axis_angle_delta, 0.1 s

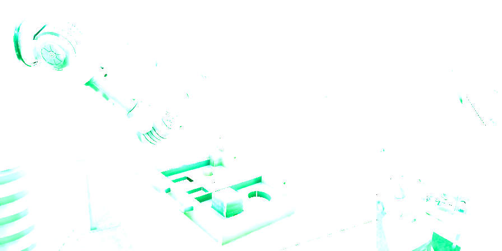R 428 -608 89, -35 -28 -89, 63 -78 0, 43, tips 15 6 124, 15 85 126, 6 43 66, -9 40 59, -21 40 54. Base. Camera -785 -564 495, 95 9 -31, 10 -99 2

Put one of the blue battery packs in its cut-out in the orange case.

position: -0.5 1.8 4.1; rotation: 0.00 0.00 1.00 9.5; gripper: 2.8; thumb: 0.1 1.9 -0.1; index: 0.1 -1.8 -0.1; middle: 0.0 0.0 -0.2; ring: 0.0 0.1 -0.1; little: 0.0 0.1 -0.1
base: 0.0 0.0 0.0
